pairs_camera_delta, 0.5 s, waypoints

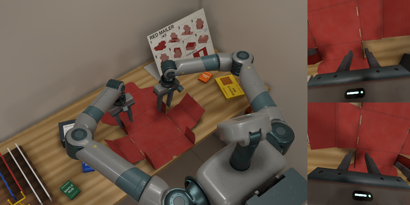R 52 20 1728, -8 67 74, -81 39 -44, 50. L -141 101 1666, 12 64 76, -81 50 -30, 50. Base. Camera 1413, 0 -64 -77

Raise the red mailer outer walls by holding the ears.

R: position x=+110 y=+109 z=-76 rotation rx=+0.8 ry=+0.9 rz=-0.6 | L: position x=-19 y=+7 z=+14 rotation rx=-22.4 ry=+9.2 rz=-6.0 | base forward=+0 left=+0 turn_left=+0.0
